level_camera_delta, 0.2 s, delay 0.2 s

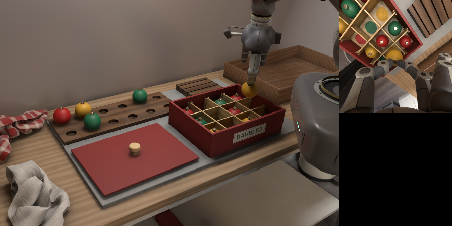R 277 456 1057, 1 100 9, 22 -9 97, 8, tips 0 -17 176, 30 114 166, 0 14 178, -30 109 169. Base. Camera 628, 2 49 87, 100 -3 0

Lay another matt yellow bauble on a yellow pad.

R509505500500500499492t500503499i500502498m500495499r500500500 B500500500
